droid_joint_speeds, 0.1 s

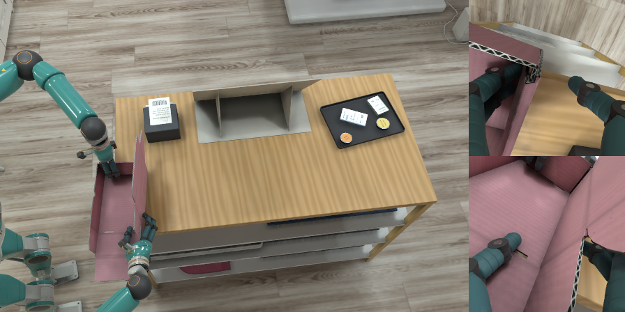R joints 53 47 -34 82 121 -57 -18, 538 -79 853, 8 93 -37, 86 12 49, 58, tips 0 -37 145, 12 38 147, -12 38 146. L joints 93 59 -77 102 88 -81 -22, 485 165 850, -1 0 -100, -7 100 0, 54, tips 0 33 145, 12 -34 147, -12 -43 147. Torso joints 438. Base. Camera 697 -610 2203, 14 45 -88, 96 -27 1

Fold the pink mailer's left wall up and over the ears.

[0.00, 0.00, 0.00, 0.00, 0.00, 0.00, 0.00, 0.39, 0.000, 0.000, 0.000, 0.000, 0.000, 0.000, 0.000, 0.000, 0.000, -0.04, -0.02, 0.04, -0.10, 0.08, 0.04, -0.71, 0.60, 0.000, -0.015, 0.000, 0.000, -0.009, -0.009, 0.000, 0.000, 0.000, 0.000, 0.000, 0.000, 0.00]
